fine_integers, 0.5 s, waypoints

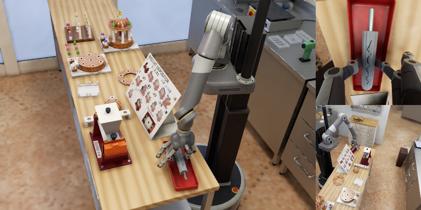R 298 416 54, 0 0 -100, 100 6 0, 31, tips 0 -28 175, 30 103 173, 0 26 178, -30 99 175. Base. Camera 625 1538 1333, -14 -76 -64, -99 13 5
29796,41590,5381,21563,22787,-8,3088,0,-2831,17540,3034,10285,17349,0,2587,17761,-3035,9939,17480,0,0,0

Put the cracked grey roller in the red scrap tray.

29712,41674,3445,21587,22750,59,1632,0,-1041,16929,3034,10789,17002,0,-309,16640,-3034,9916,17493,-1,0,2
